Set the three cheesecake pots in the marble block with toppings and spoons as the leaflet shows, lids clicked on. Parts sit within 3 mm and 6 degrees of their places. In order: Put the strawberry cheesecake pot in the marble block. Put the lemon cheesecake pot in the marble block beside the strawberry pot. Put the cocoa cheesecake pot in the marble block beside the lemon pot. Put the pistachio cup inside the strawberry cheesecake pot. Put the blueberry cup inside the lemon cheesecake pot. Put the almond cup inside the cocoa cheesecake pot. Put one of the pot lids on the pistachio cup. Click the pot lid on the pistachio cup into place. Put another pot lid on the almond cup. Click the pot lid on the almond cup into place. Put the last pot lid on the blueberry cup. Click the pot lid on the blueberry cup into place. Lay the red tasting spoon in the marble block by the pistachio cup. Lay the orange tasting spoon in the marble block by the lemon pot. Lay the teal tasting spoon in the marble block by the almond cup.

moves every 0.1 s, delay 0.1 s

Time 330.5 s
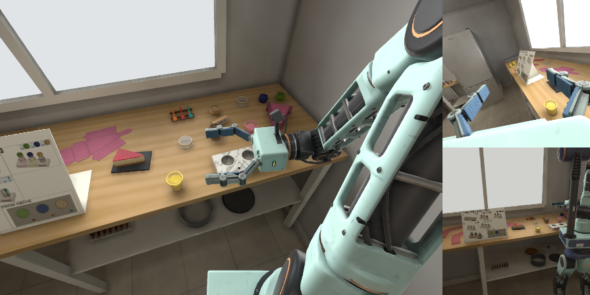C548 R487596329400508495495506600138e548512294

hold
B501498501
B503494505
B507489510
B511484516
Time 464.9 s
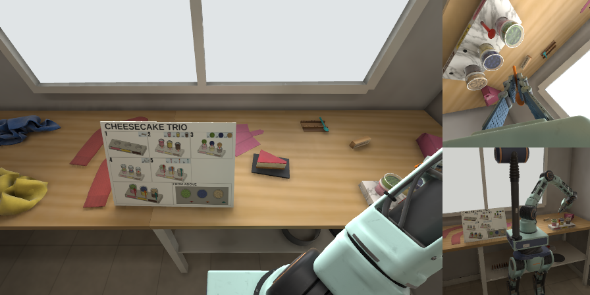C548 R660626345500571571417461539007e585530291

R518510473500487486500
R516513474500487486500
R515517477500487486500
R513522480500487486500
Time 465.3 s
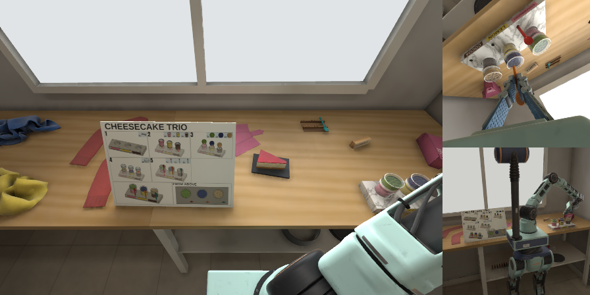C548 R667630333500571571404480520007e592535286

R509527486500488488500e516518497
R506529491500489489500e514518500
R503528496500494493500
R501523499
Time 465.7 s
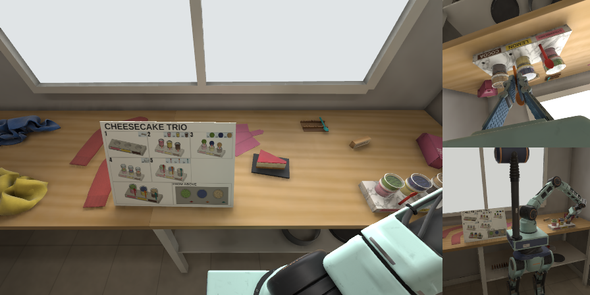C548 R672643326500571571400499500007e599542284

R500515500500500500500
R500508500
hold
hold
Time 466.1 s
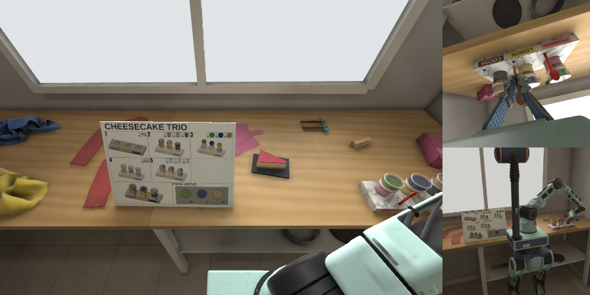C548 R672649326500571571400500500007e602546284

hold
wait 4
R499505501499500500500
R499511502
R499514502
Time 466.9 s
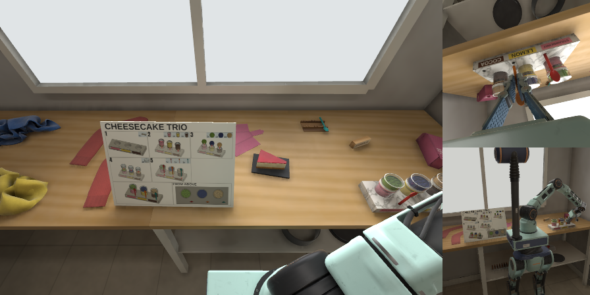C548 R672650327500571570400500500007e602546285

R500513500
R500513499
R500512500
R500508500
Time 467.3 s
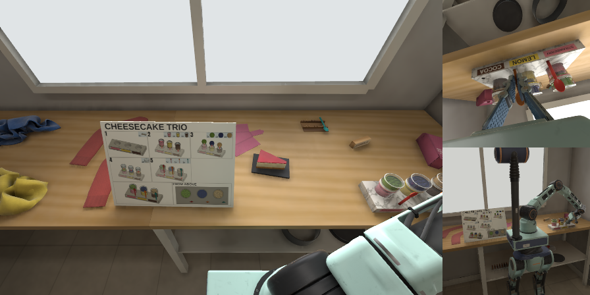C548 R671656327500571570400500500007e604549285

R500504500
R500502500
R500501500500500500506
hold
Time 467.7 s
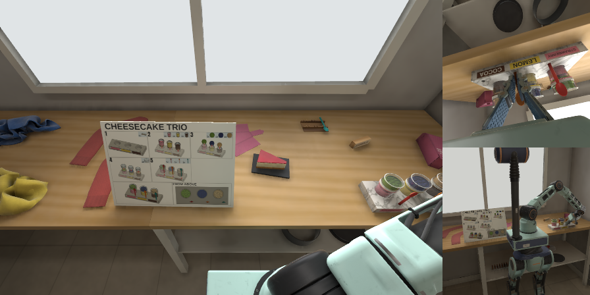C548 R671657327500571570400500500007e605551285

hold
hold
R500500500499500500509
hold
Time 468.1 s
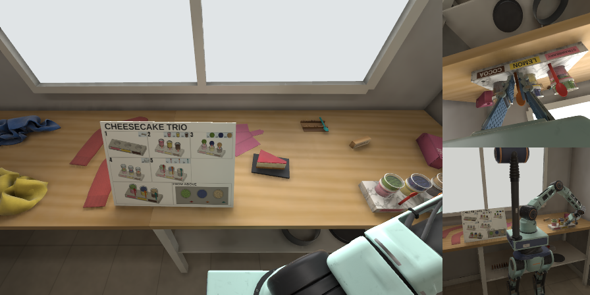C548 R671658327500571570400500500014e605551285

hold
hold
hold
hold
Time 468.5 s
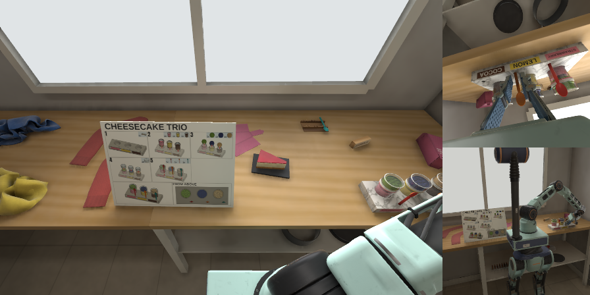C548 R671658327500572570400500500022e605551285

hold
hold
R500489491
R500477484500501501500
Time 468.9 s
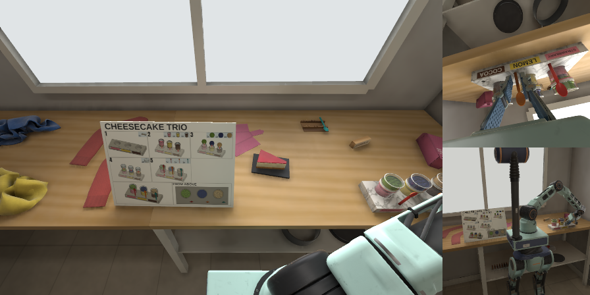C548 R671657327499572570400500500022e605551285

R500468483500505504500
R500466490500509509516
R500467499500512512500
R500469508500513514500
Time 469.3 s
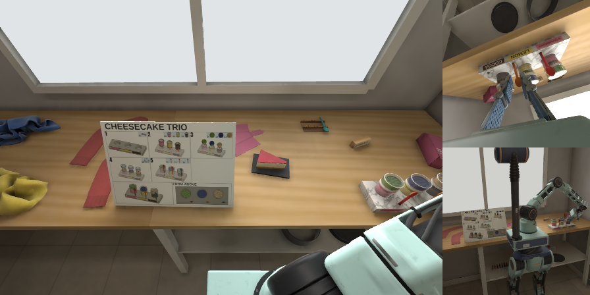C548 R672644321500572570401491510024e601543282

R500476519500513514500e491494511
R501483528500513514500
R501489533500513514500
R502493533500514514500
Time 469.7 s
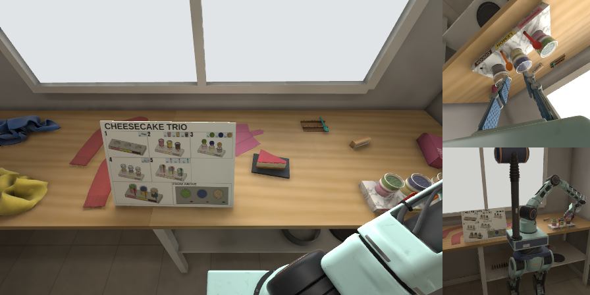C548 R672634330499572570409471529038e597539286

R501496534501514514500
R501497535501514513500
R501499534500514513500
R501500534500514514500
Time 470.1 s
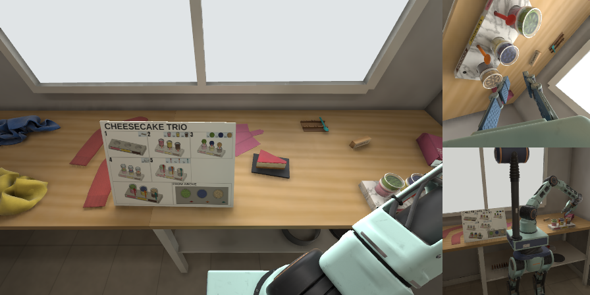C548 R672632343499571570422456544038e595541292

R501499535500514514500
R501499534500514513500
R501500534500514513500
R501500534500514514500e499513517
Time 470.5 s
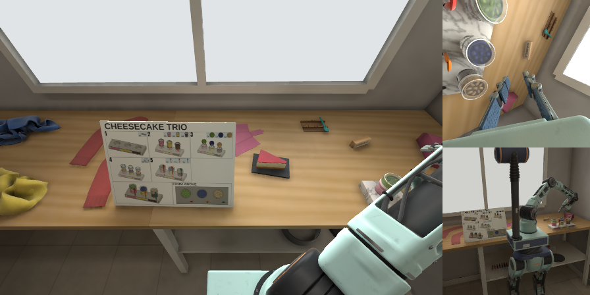C548 R673632360499572570446441560038e594544298

R501501534500513514500
R501500535500514513500
R501500534500514513500
R500500533501514513500
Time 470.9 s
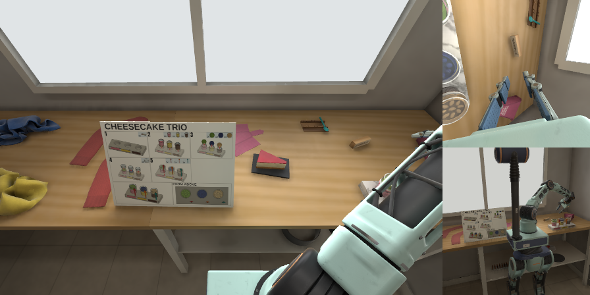C548 R673632375499572570473433569038e594551305

R500500534501514513500
R498499534500514514500
R495500534500514514500
R493500533500514513500
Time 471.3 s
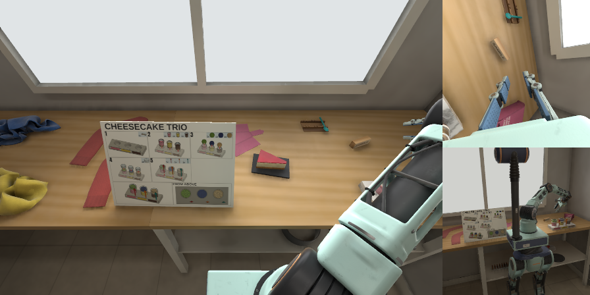C548 R673632389498571570502430571038e594557310

R490500532500514513500
R488500532500514513500
R485500530500514513500
R483500529501514514500
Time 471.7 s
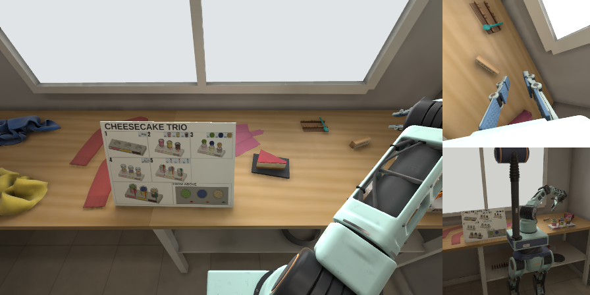C548 R668632404499571570530433568038e593563315

R480500527501514514500
R478500525500514513500e483497515
R475499525500514513500e480495515
R473500522500514513500e481493514
